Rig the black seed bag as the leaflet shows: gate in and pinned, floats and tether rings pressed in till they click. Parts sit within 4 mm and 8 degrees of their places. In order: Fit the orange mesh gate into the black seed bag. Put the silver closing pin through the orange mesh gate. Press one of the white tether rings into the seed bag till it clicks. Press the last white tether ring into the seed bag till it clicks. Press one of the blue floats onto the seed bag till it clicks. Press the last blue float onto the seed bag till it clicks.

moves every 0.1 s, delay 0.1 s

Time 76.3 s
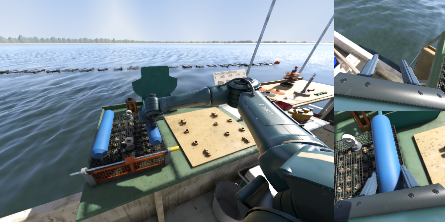C532 R477593377480576562595500531055e561535338 L355572290450567555574500567055e375546186 E473532

R502527500
R502528500
R503526500
R503519499
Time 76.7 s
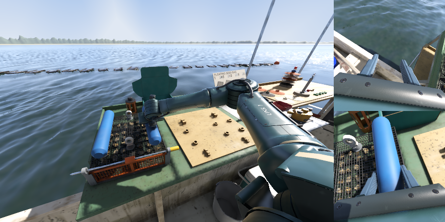C532 R477593377480574564595499531055e561535339 L355572290450567555574500567055e375546187 E473532

R503511499
R502502499
R502495500
R502494500
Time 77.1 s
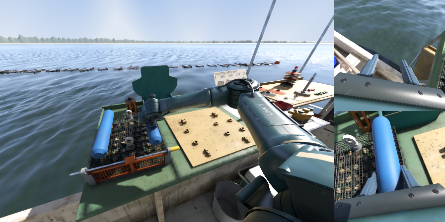C532 R477592376480575563595499531055e562535338 L355573290450567555574500567055e375546185 E473532

hold
hold
hold
hold
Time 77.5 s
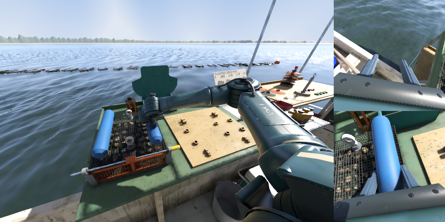C532 R478592376481576562595498531055e562534337 L355572290450567555574500567055e375546185 E473532

R500500498
R500503498498501501511
hold
hold
hold
